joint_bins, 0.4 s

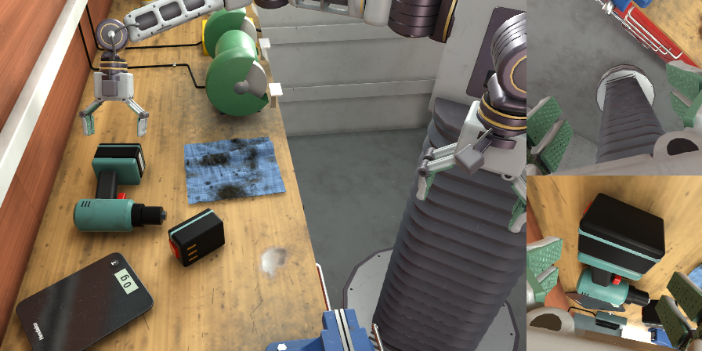R joints 91 96 -105 60 -52 66 -79, 442 -820 115, 47 23 -85, -52 85 -5, 112. L joints 107 19 -87 92 -74 97 -105, 507 -39 329, 0 0 -100, 0 -100 0, 112. Torso joints 429. Camera 1053 -66 807, -64 -36 -67, -49 87 0

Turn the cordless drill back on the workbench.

124 107 146 155 28 140 198 180 128 128 128 128 128 128 128 255 128
